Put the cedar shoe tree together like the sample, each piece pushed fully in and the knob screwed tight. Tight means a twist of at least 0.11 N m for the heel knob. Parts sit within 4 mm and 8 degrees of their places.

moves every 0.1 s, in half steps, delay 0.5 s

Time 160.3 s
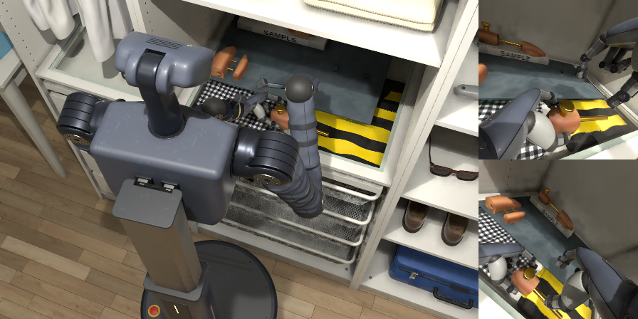C560 R528836499502600499512501599082t515499625i524596626m507595626r490540566l479539560e535845425 L520860497577556469463501407046t516484624i525424625m507422625r490457556l478458551e401849457

R425502583501438502500e509450579
R423500582501436502500e510438584
R426504579501438502500e512428582
R429512576501444504500e505422578
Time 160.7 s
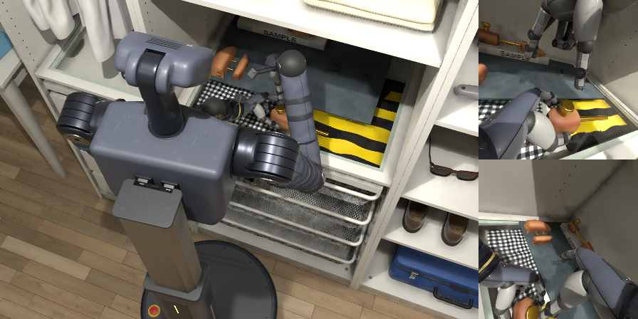C560 R512835516502600499465501594096t515488623i524605624m507606625r490540566l479539560e537839441 L519860497577556469463501407046t516484624i525424625m507422626r490457556l478458551e401849457

R440526566501454504500e488436565
R452542555501466502500e469464545
R464552542501478502500
R473550532501486502500
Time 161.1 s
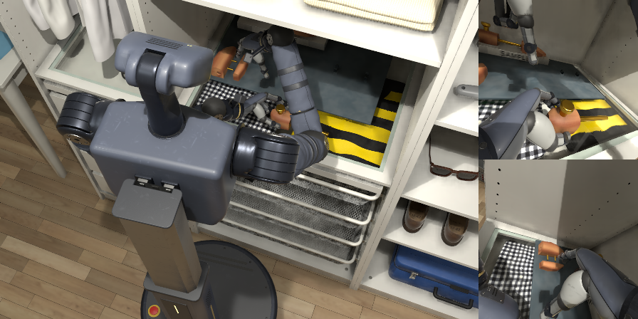C560 R496835534502600500427502568096t515487623i524606624m507606625r490540566l479539560e539825460 L520860497577556469463501407046t516484624i525424625m507422625r490457556l478458551e401849457

R482538520502492501500
R492520508502496501500
hold
hold
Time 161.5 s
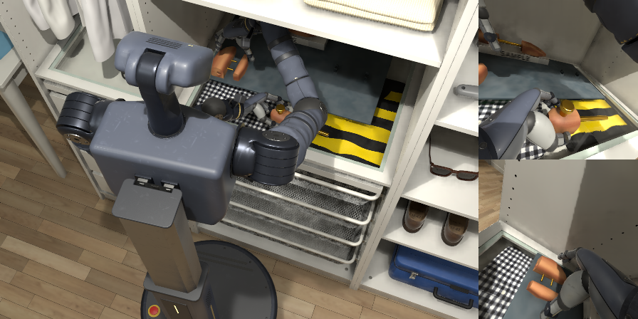C560 R484842547501600499409501542096t515487623i524606624m507606625r490540566l479539560e534815471 L519860497577556469463501407046t516484624i525424625m507422625r490457556l478458551e401849457

hold
hold
Ri500502500
Rt500494497i499508496m499505497r500500506l500499501
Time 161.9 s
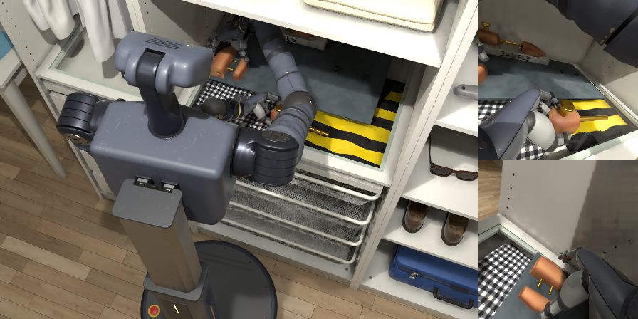C560 R481848550500600500407500537096t515487623i524606624m507606625r490540566l479539560e531815472 L520860497577556469462501407046t516484624i525424625m507422625r490457556l478458551e401849457

Rt500485492i498512493m498512493r498508527l501500515
Rt502481487i498519487m498518488r496544547l497520540
Rt501483487i499519485m498517487r492579534l492562538
R502500501t499490491i499512489m499512490r497574510l489582507
Rt496496496i500506494r502546491l494559487
Rt499499498i500502498m500503498r504519491l499525483
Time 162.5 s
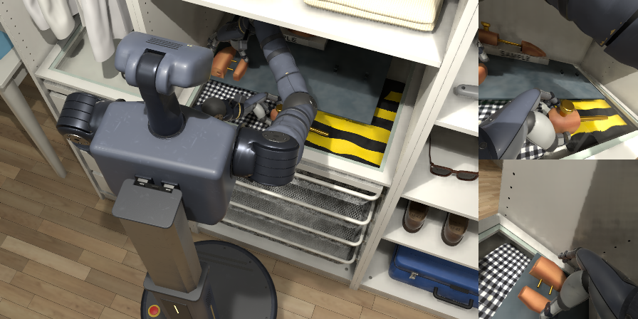C560 R481848550500600500407500537096t515483621i523609623m506609624r491540570l479539561e531815472 L520860497577556469463501407046t516484624i525424625m507422625r490457556l478458551e401849457

Rr503509495l501508492
R502506501t502506506i500489508m500492507r502493507l502498502
R504518501t501510509i500494505m500495504r501495505l501498502
R504528501t500505504i500497502m500499500r500495504l501497503 Lt501462488
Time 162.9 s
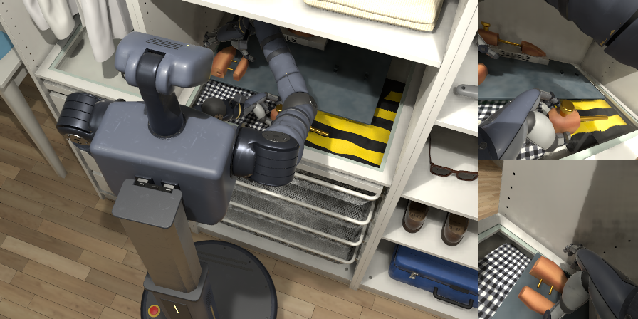C560 R481848550500600500407500537096t515464607i521629608m504629609r484618611l469610598e531815472 L520860497577556469463501407046t516484624i525424625m507422625r490457556l478458551e401849457

R502532501t500499499i500498502m500497502r500496502l501499501
R502532501t500501500i500496504m500496504r500495504l501498502
R502528501i500495504m500496504r500496503l501498502
R500524500t500503502i500496503m500495504l500497503
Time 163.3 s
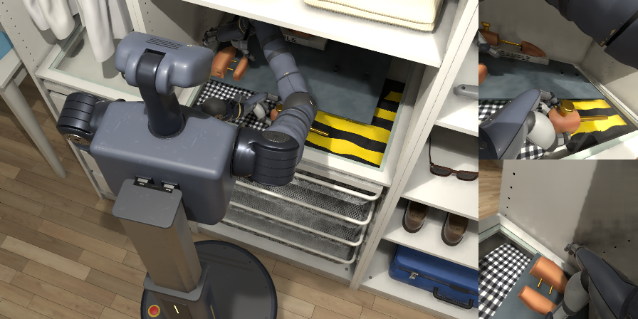C560 R481849550500600500407500537096t515467610i521624612m504626612r487626609l470621589e531816472 L520860497577556469463501407046t516484624i525424625m507422625r490457556l478458551e401849457

R500520500i500498501
R499512502t500501501i500494504m500494504r500495503l500497503
R497504503t500497499i500494504m500495504l500496503
R495500503t500495497i500494503m500495503r500496503l500496503
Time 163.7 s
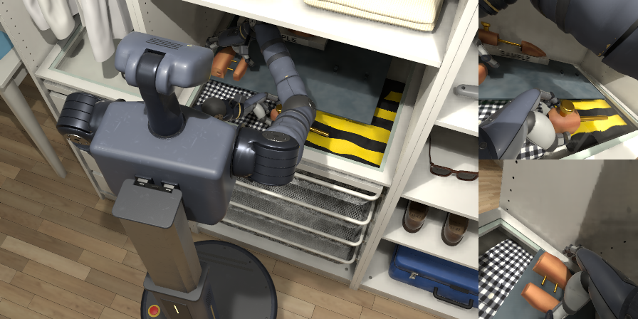C560 R481855550500600500407500537096t515471612i521621615m504622615r487620614l471618591e530818471 L520860497577556469463501407046t516484624i525424625m507422625r490457556l478458551e401849457

R495500503i500493504m500494503r500496503l500496504
R495500503m500494503r500496503l500494505
R493500502i500494503m500495503r500495503
R493500502i500498501m500495502r500494502
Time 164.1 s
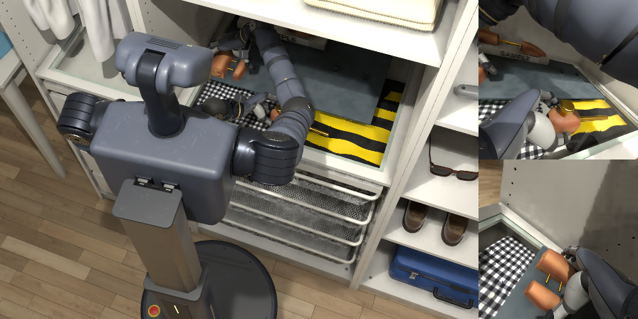C560 R481859550500600500407500537096t515473614i521615619m504617619r487616616l472615594e529818471 L520860497577556469463501407046t516484624i525424625m507422625r490457556l478458551e401849457

R495500503m500495501r500494502l501494503
R495500505m500495501r500495501l501495503
R495500505m500494500r500494500l500497502
R495498503m500495500l499500500
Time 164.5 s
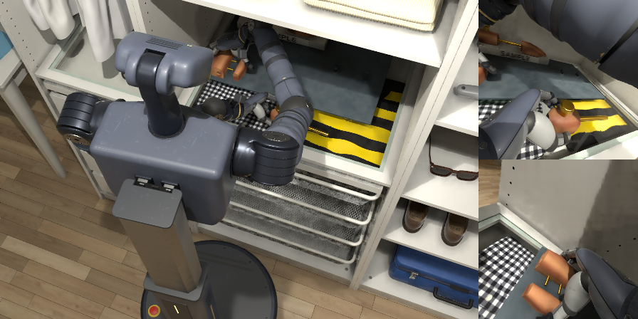C560 R480858551500600500407500537096t515469611i521609623m504609624r488611620l471608600e528818471 L520860497577556469463501407046t516484624i525424625m507422626r490457556l478458551e401849457

R495498503m500495500r500495500l500498501
R495500503m500495500r500495500l500496502
R495500503m500495500r500494500l500495502
R495500503m500495500r500495500l500495502
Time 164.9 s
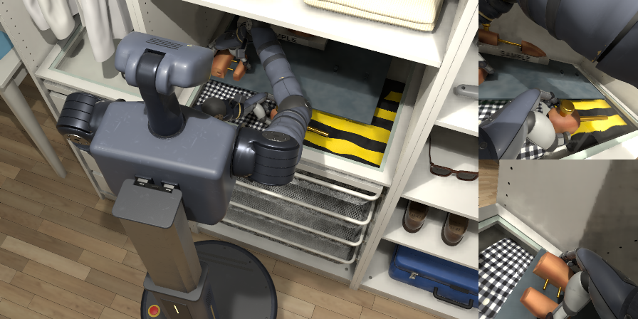C560 R478859552500600500407500537096t515468611i521607624m504603625r488604622l472602603e527817472 L520860497577556469463501407046t516484624i525424625m507422625r490457556l478458551e401849457

Rm500495500r500495500l500495502
Rm500495500r500495500l500494501
Rm500495500r500495500l500495500
Rm500495500r500495500l500498500
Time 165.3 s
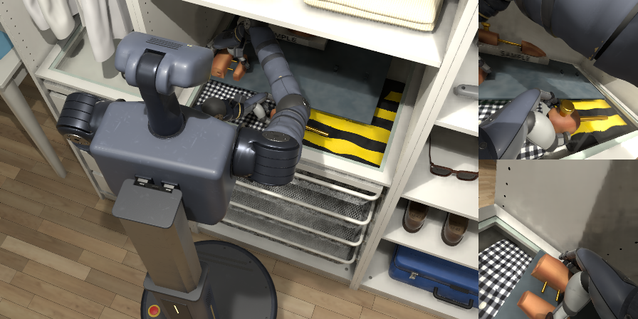C560 R477858552500600500407500537096t515468611i521607624m504596625r488597621l472597606e526817472 L520860497577556469463501407046t516484624i525424625m507422626r490457556l478458551e401849457

Rm500495500r500495500
Rm500495500r500495500l499503498
Rm500495500r500495500l499503498
Rm500495500r500495500l499507498
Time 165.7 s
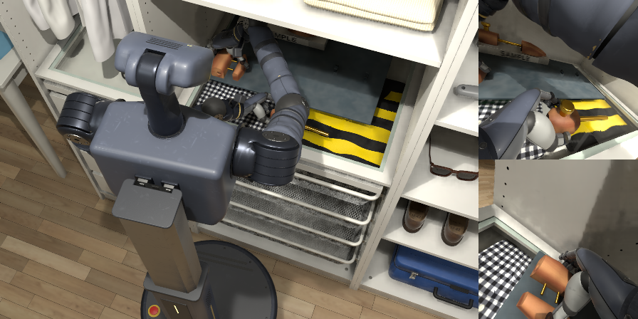C560 R477858552500600500407500537096t515468611i521607624m504590625r488590621l473586610e526817472 L520860497577556469463501407046t516484624i525424625m507422625r490457556l478458551e401849457

Rm500495500r500495500l499508498
Rm500495500r500495500
Rm500495500r500495500
Rt500505503i500495501m500499499r500510500
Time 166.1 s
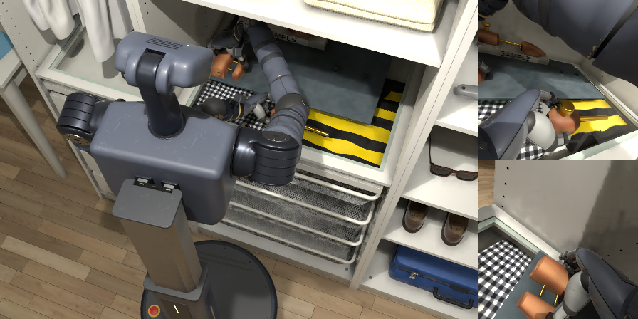C560 R477858552500600500407500537096t515468611i521607624m504585625r488584621l474582611e526817472 L520860497577556469463501407046t516484624i525424625m507422625r490457556l478458551e401849457

Rt500513507i500490503m500498499
Rt500521511i500486504m500495499l500499500
Rt500521509i500488503m500492498
R499504502499500502500t500521508i500489502m500488498r500498500l500499500
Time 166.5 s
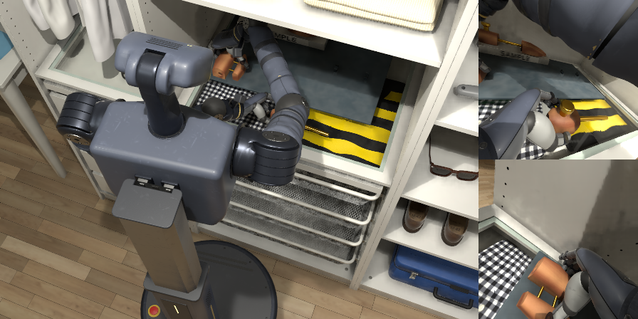C560 R477858552500600500407500537096t515468611i521607624m504579625r488578621l473590609e526817472 L520860497577556469463501407046t516484624i525424625m507422625r490457556l478458551e401849457

Rt500518505i500492501m500485497r500496500l500498501
Rt498514503i500495500m500484497r500496500
R498508499t497513503i500497500
Rt496513503m501481496l500501500
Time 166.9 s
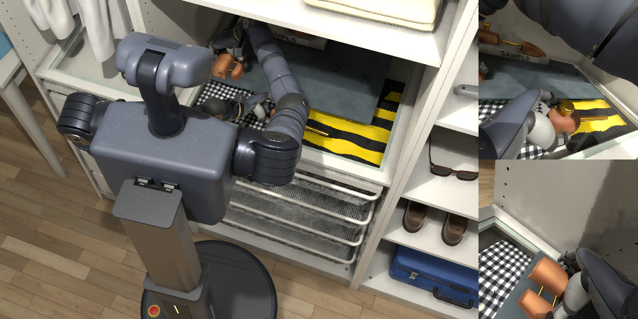C560 R477858552500600500407500537096t515475616i521595627m504581625r488588621l473589609e526817473 L520860497577556469463501407046t516484624i525424625m507422626r490457556l478458551e401849457

Rt495513502
Rt495512502
Ri500498500
Rt495511501m501481496
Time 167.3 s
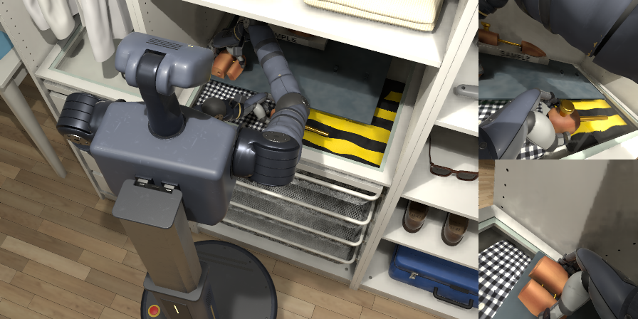C560 R477857552500600500407500537085t518484621i521586628m503582626r488584621l473587610e526816473 L520860497577556469463501407046t516484624i525424625m507422626r490457556l478458551e401849457

Rt494510501
hold
hold
Rt494510502i500498500
Rm501482497
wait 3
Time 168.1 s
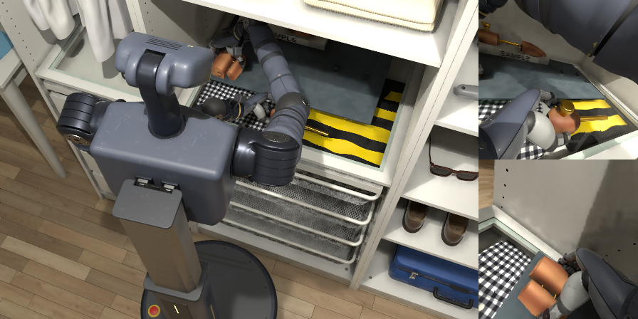C560 R477857552500600500407500537085t516482620i521585628m504581626r488584621l473588610e526816473 L520860497577556469463501407046t516484624i525424625m507422626r490457556l478458551e401849457

hold
Rt495511502
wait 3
Rm501483497
hold
Ri500499500m501484497
hold
Rt495516503i500495499m501479496r500495500
Rt495517503
hold
Rt495517502m501478495
Rr500497500
hold
hold
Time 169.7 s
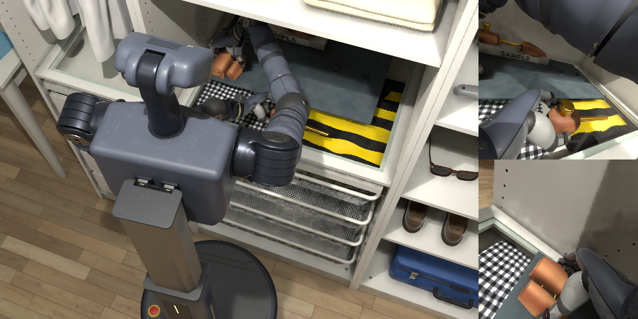C560 R477857552500600501407500538084t516483621i521584627m504581627r488580622l473588610e526816473 L520860497577556469463501407046t516484624i525424625m507422626r490457556l478458551e401849457

hold
hold
hold
hold
hold
Rr500498500
hold
hold
hold
hold
hold
hold
hold
Rr500498500
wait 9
Rr500499500
hold
Rt495517502
hold
hold
R499502502500500500500
hold
hold
Rt497509501i500501500m499487498r500496499
Rt498505500i500505500m499487497r500497499l500502499
Rt499500499i500508499m499490498r500499500
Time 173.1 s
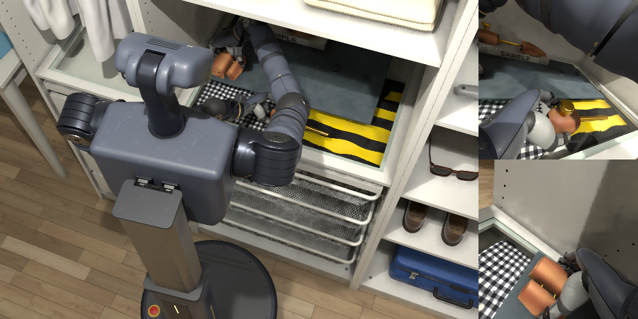C560 R477857552501600501407500538083t517485621i521585627m505582628r488580622l473588610e526816473 L520860497577556469463501407046t516484624i525424625m507422626r490457556l478458551e401849457

R502518501i500502500m500495499l500501500
R502522499t500502501i500496500m501501500r500501500l500501500
R503522497497500503500t500502501i500496501m501503501r500503500l499503499
R503518497t500501500i500500501m501503500r500504500l500503499
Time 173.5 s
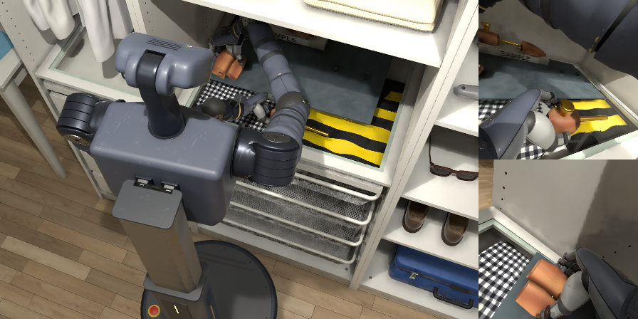C560 R477855553501600501407500537078t515488622i521584627m504576627r488576621l473587610e526816473 L519860497577556469463501407046t516484624i525423625m507422626r490457556l478458551e401849457

Rt500500499i500503501m500502500r500505500l500504499
Rt500497498i500508500m500508498r500512500l500508497
Rt501491494i500517497m500519497r500521500l499514494
Rt500490493i500517496m500525497r500524499
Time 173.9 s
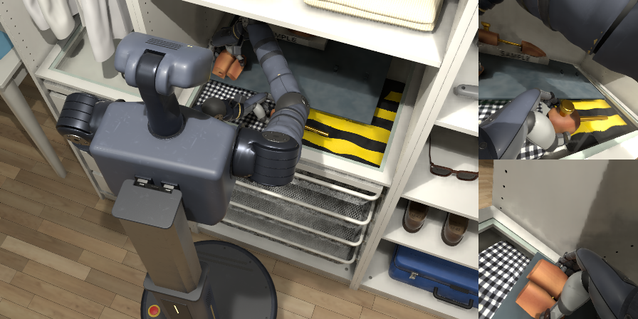C560 R477857552501600501407500537083t514484621i521583627m504580627r488578621l473588610e526816473 L520860497577556469463501407046t516484624i525424625m507422626r490457556l478458551e401849457

Rt499494496i500512497
Rt500501501i500506498m500508499l500504497
Rt501504503i500503499m500501500l500503498
Rt500506504
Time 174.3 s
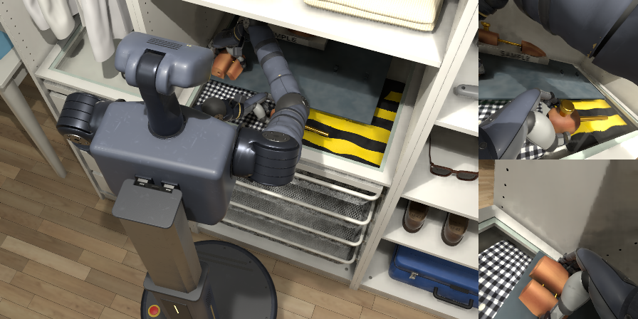C560 R477858552500600500407500537096t515479618i521594627m505591626r488592622l473597606e526817473 L520860497577556469462501407046t516484624i525424625m507422626r490457556l478458551e401849457

Rt500506504
Rt499507504
Rt502507504
Rt501505502
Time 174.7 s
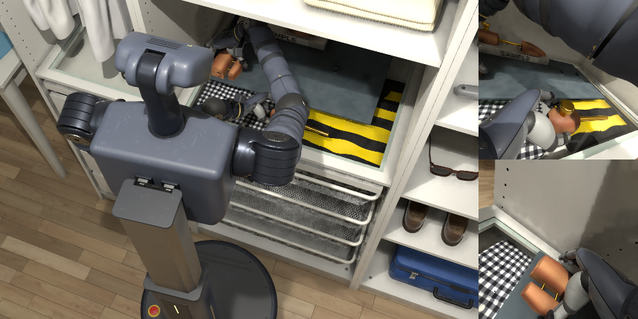C560 R477858552499600500407500537096t515475616i521604625m504609624r488608621l472605602e526817472 L520860497577556469463501407046t516484624i525424625m507422626r490457556l478458551e401849457

R502502501
R504502499
R507502498500502500500
R507502498
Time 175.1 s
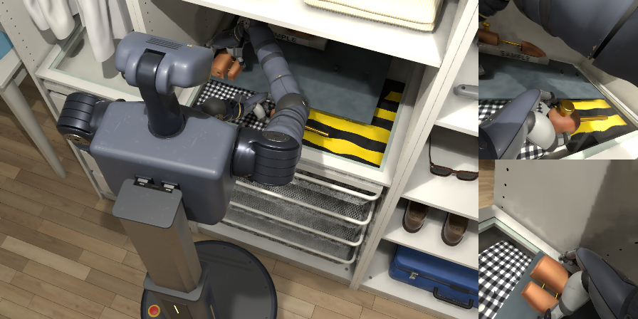C560 R477858552499600500407499537096t514483621i521605624m504609624r488608621l472606601e526817472 L520860497577556469463501407046t516484624i525424625m507422626r490457556l478458551e401849457

R507504498500502500500
R507504498500504500500
R507504498
R507502498
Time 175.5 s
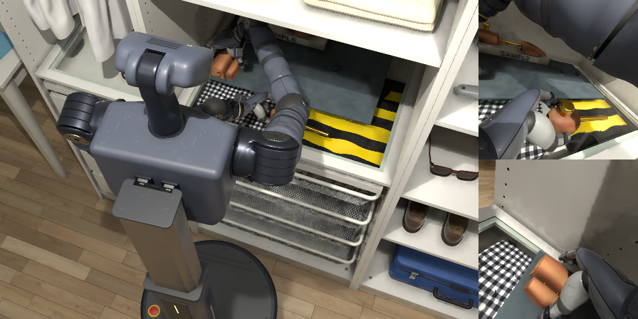C560 R477858552499600500407500538096t515486622i521605624m504609624r488608621l472606601e526817472 L520860497577556469462501407046t516484624i525424625m507422626r490457556l478458551e401849457

R507504498498502499500
R507506498
R507506498500502500500
R507506498i500502499
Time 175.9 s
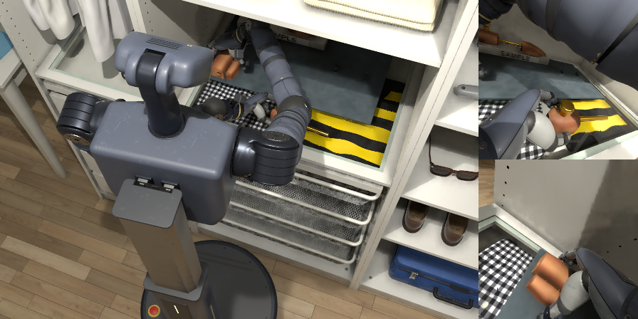C560 R479859551500600500408500540096t515486622i521605624m504609624r488608621l472606601e528818471 L520860497577556469463501407046t516484624i525424625m507422626r490457556l478458551e401849457

R507506498500502500500
R507506498500502500500
R505504497500502500500i500504498
hold
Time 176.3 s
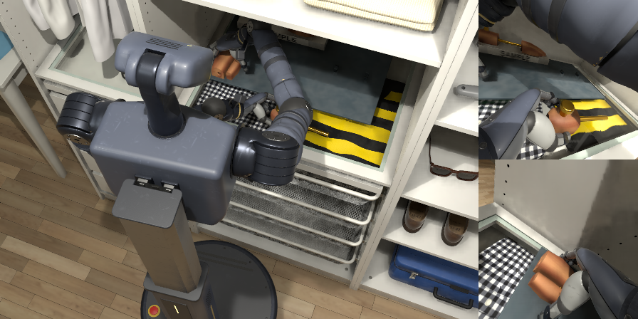C560 R480860551500600499409500541096t515486622i521606624m504609624r488608621l472606601e528819470 L520860497577556469462501407046t516484624i525424625m507422626r490457556l478458551e401849457

R502502501i501505497
Ri501505497
Ri501505497
Ri500505496
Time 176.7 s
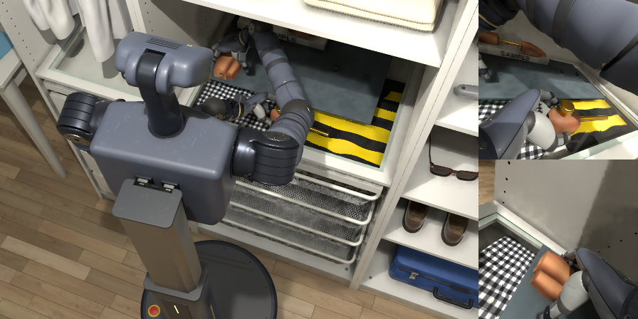C560 R481861550500600500409500542096t515486622i521605624m504609624r488608621l472606601e529820469 L520860497577556469463501407046t516484624i525424625m507422625r490457556l478458551e401849457

Ri500503498
Ri500499500
hold
R500498500t500504502i500497502m500494501r500496501l500497502
R500494500500498500500i500496502
R499492502i500496502l500497502
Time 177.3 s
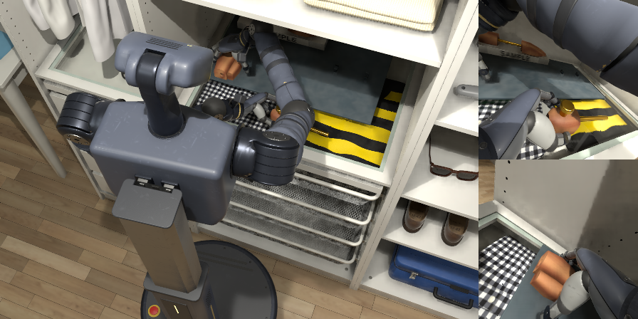C560 R481861550500600500409500542096t515486622i521609623m504609624r488608621l472606601e529820469 L520860497577556469463501407046t516484624i525424625m507422626r490457556l478458551e401849457

R499492502500498500500t500503501i500495501m500495500r500494500
R498494501500498500500i500496501l500498501
Rt500506501i500494500m500495500r500495500l500497502
R500498500i500494500m499495500r500495500
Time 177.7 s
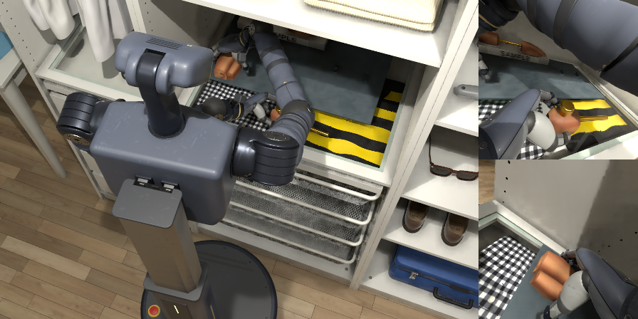C560 R481860550500600500409500542096t515488623i521607624m504605625r488606621l472605602e529820469 L520860497577556469462501407046t516484624i525424625m507422626r490457556l478458551e401849457

Rt500504500m499495500r500495500l501500500
Rt500503500i500495500m500495500r500495500l501496502
Rt500503500i500495500m500495500r500495500l500496502
Rt500504500i500495500m500495500r500495500
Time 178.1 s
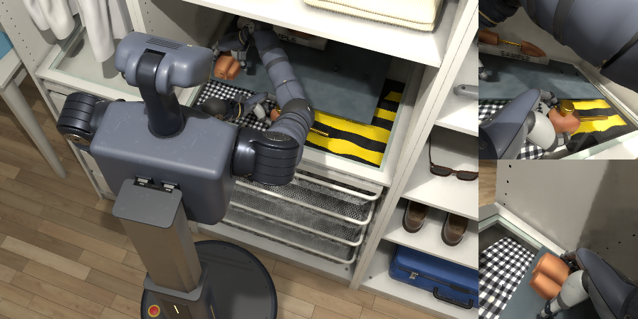C560 R481859550500600500409500541094t515491624i521601625m505599625r488600621l472601604e529819470 L520860497577556469463501407046t516484624i525424625m507422626r490457556l478458551e401849457

Ri500495500m500495500r500495500l500496502
Rt499500500i500499500m501500500r500495500l500494502
Rt500508501i500496501m500499500l500493502
Rt500519501i500492501m500497500r500498500
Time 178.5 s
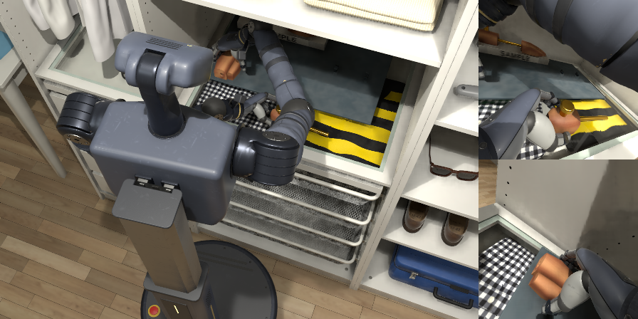C560 R481859550500600500409500541081t515498625i521593625m504593625r488594621l473598606e529819470 L520860497577556469463501407046t516484624i525424625m507422626r490457556l478458551e401849457

Rt501530499i500486500m500493499r500497500
Rt501530499i499485499m500492499r500496500
Ri499484499m500491499l500499500
R500496500t500529498
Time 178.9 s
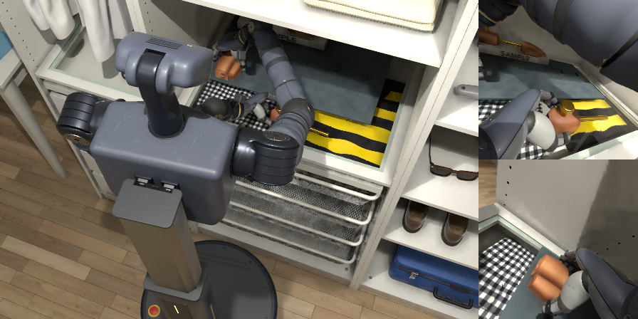C560 R481859550500600500409500541078t515498624i521590625m504590625r488588621l472591608e529819470 L520860497577556469462501407046t516484624i525424625m507422626r490457556l478458551e401849457

R502474501
R502448501i500484500
R500430500t499529499r500495500
R502428499
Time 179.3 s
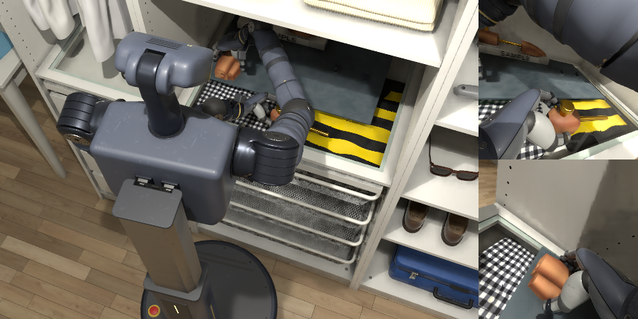C560 R481859550500600500409500541073t516501625i521590625m504590625r488589621l472588609e529819470 L520860497577556469462501407046t516484624i525424625m507422626r490457556l478458551e401849457

R510424494500504500500
R521430483500510500500
R546452461500522500500
R570476443500534500500
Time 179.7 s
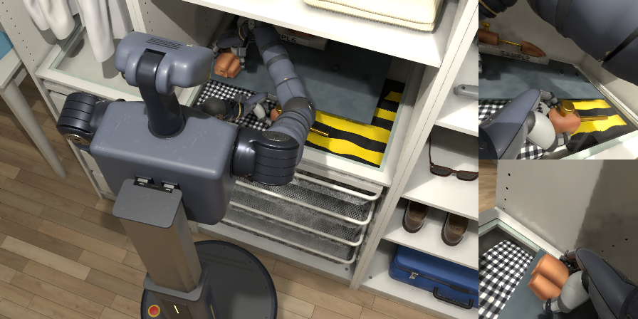C560 R481851550500600500409500541073t516501625i521590625m504590625r487589621l472587609e531817471 L520860497577556469462501407046t516484624i525424625m507422625r490457556l478458551e401849457

R583492432500540500500
R586498430498542501500r501495500
R583502432498542501500t499529498
R583502432498542499500
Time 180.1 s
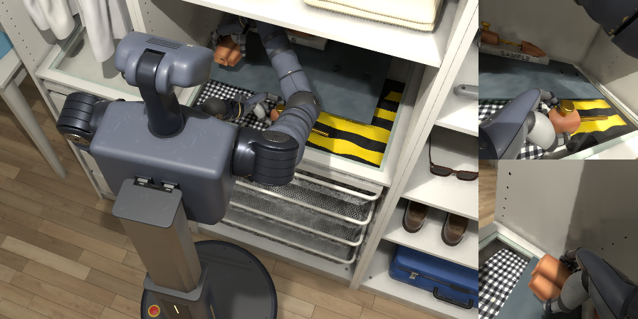C560 R484836547500600500411500546073t516501625i521590625m504590625r487589621l472587609e537816469 L519860497577556469462501407046t516484624i525424625m507422626r490457556l478458551e401849457

R584502430498542499500
R586502430498542499500
R586502430500542500500
R585500432500542500500
